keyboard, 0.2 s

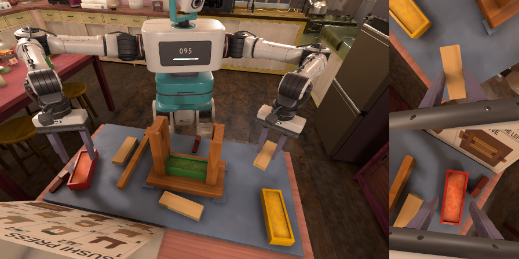R -379 498 415, 1 99 -14, -99 -1 -16, 74. L 263 502 448, 0 100 0, -81 0 58, 42. Base. Camera 582, 1 67 75, 100 -2 0

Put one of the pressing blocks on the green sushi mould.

L> a23 r49 w7 e11 x11
